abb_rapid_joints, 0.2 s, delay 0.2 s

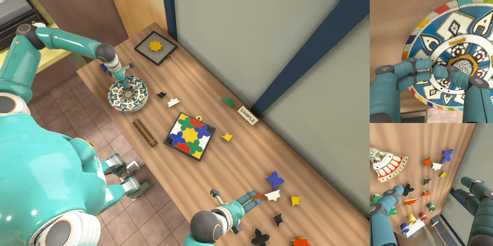R joints 104 117 -88 124 63 -63 42, 477 -517 996, 54 -36 -76, 83 10 55, 96, tips 0 -59 145, 12 58 146, -12 51 146. L joints 84 76 -64 114 -92 84 -49, 456 260 855, 0 0 -100, -27 -96 0, 0, tips 0 10 129, 12 -7 130, -12 -7 131. Torso joints 425. Base. Camera 389 -332 1636, 19 26 -94, 76 -65 -3
T_ROB_R: MoveAbsJ [104.5,117.5,-87.9,123.9,63.4,-63.1,42.3], vmax, fine, tool0;
T_ROB_R: g_MoveTo 96.4;
T_ROB_R: Set_thumb [0.0,-58.9,145.3];
T_ROB_R: Set_index [11.5,58.4,146.1];
T_ROB_R: Set_middle [-11.5,50.9,145.7];
T_ROB_L: MoveAbsJ [83.5,76.5,-64.5,113.8,-92.4,83.9,-49.0], vmax, fine, tool0;
T_ROB_L: g_MoveTo 0.0;
T_ROB_L: Set_thumb [0.0,10.1,129.0];
T_ROB_L: Set_index [11.5,-6.7,129.7];
T_ROB_L: Set_middle [-11.5,-6.8,130.8];
Set_torso [424.7];
Set_base [0.0,0.0,0.0];

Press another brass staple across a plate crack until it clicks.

T_ROB_R: MoveAbsJ [104.5,117.4,-87.8,123.9,63.4,-63.1,42.3], vmax, fine, tool0;
T_ROB_R: g_MoveTo 96.1;
T_ROB_R: Set_thumb [0.0,-58.6,145.3];
T_ROB_R: Set_index [11.5,58.1,146.3];
T_ROB_R: Set_middle [-11.5,50.7,145.7];
T_ROB_L: MoveAbsJ [83.0,76.2,-64.7,113.6,-93.1,83.3,-49.3], vmax, fine, tool0;
T_ROB_L: Set_thumb [0.0,6.1,127.0];
T_ROB_L: Set_index [11.5,-5.7,130.6];
T_ROB_L: Set_middle [-11.5,-5.3,130.4];
